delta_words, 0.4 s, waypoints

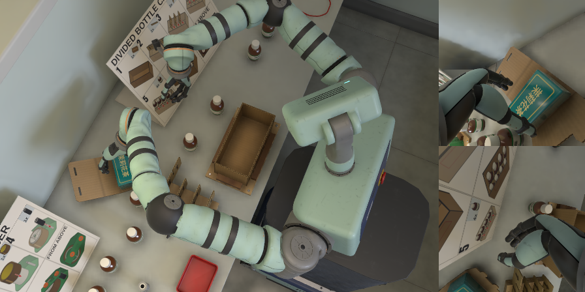R -148 1179 591, -58 69 -43, 66 71 25, 22, tips 13 22 104, 18 56 105, 3 57 105. L -287 1248 411, 14 98 -17, 94 -8 32, 80, tips 13 7 104, 18 -85 105, 3 -86 105. Base. Camera 1326, 0 94 35, 100 0 0

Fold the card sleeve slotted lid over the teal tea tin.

R left 9 down 15 near 20 tipaway 0 open 18t500489500i500511500m500511500 L left 20 up 2 near 7 tipaway 8 close 17t500489500i500510500m501511500
